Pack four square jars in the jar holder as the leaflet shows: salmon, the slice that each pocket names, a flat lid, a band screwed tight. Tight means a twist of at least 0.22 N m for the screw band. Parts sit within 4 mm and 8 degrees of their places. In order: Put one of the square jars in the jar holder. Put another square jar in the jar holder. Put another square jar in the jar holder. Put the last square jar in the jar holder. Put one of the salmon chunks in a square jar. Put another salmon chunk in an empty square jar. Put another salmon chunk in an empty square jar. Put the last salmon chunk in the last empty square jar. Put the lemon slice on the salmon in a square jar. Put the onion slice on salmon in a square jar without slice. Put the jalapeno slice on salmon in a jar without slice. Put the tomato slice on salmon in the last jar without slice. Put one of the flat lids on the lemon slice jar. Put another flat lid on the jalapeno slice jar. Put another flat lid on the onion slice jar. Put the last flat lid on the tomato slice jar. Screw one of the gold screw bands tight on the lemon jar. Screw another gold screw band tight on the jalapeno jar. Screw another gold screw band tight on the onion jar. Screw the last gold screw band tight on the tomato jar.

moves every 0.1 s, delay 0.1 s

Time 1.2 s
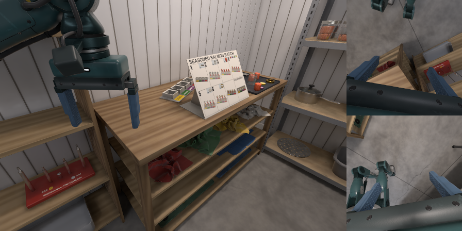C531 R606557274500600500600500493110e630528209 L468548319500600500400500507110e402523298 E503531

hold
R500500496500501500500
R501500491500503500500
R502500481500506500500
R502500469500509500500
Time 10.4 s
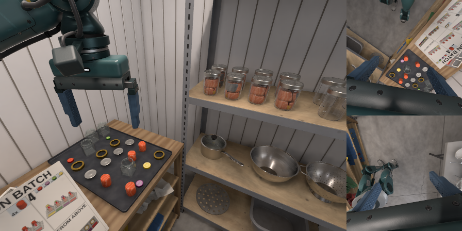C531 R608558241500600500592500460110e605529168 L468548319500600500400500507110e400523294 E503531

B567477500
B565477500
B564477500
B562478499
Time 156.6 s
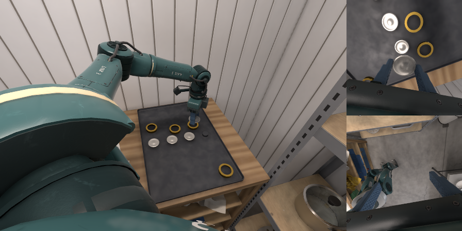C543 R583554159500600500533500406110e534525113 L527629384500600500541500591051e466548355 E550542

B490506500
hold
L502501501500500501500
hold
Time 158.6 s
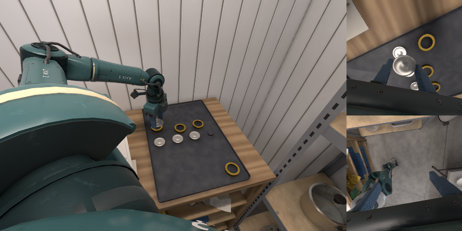C543 R583554159500600500533500406110e531525113 L483629379500600500542500591051e426544342 E550542

L448501492
L449500492e470496472
L449500492e472498471
L449500493e475498472
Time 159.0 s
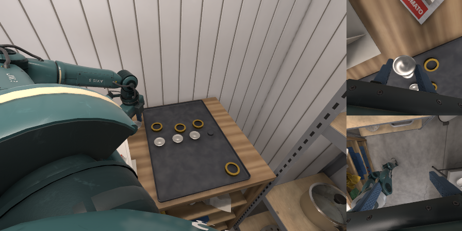C543 R583553159500600500533500406110e531525113 L462629376500600500542500591051e411542330 E550542

L449500493e479496471
L450500492e482497473
L448500492
L449500493
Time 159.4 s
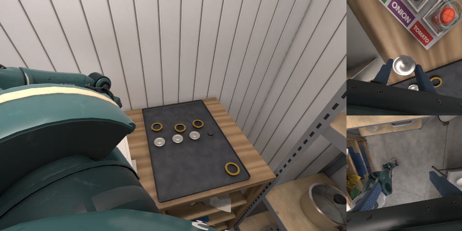C543 R583554159500600500533500406110e531525113 L436630373500600500541500591051e401541317 E550542

L448500492
L449500492e490501478
L449500493499500500500
L449500493
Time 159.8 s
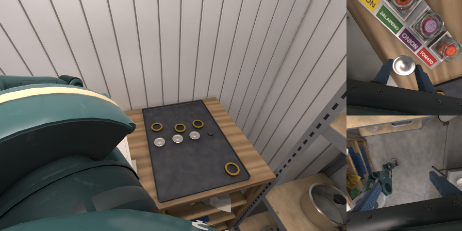C543 R583554159500600500533500406110e531525113 L416630370500600500542500591051e396540306 E550542

L449500493
L448501492e495507487
L449501492
L450501492
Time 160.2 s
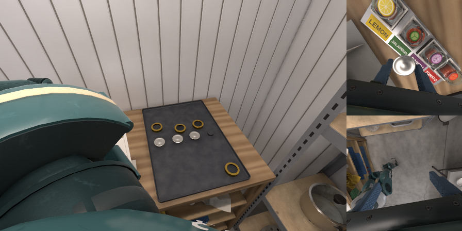C543 R583554159500600500533500406110e531525113 L390630367500600500541500591051e394541300 E550542

L450502493
L451504493
L455507493e503517505
L468509496
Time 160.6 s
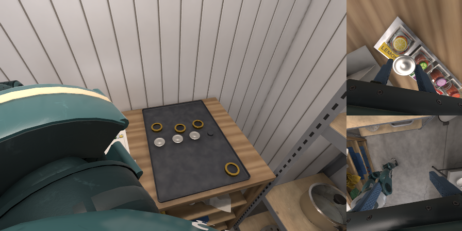C543 R583554159500600500533500406110e531525113 L368631364500600500541500591051e394545300 E550542

L482509498
L493505500
L498501500
L500500500
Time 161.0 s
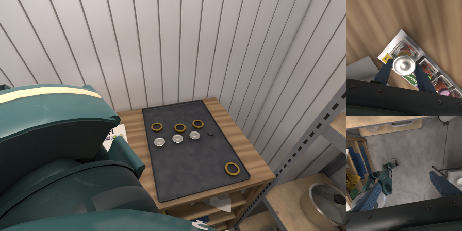C543 R583554159500600500533500406110e531525113 L360634363500600500542500591051e395551303 E550542

hold
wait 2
L500505501
L499510501
L499510501
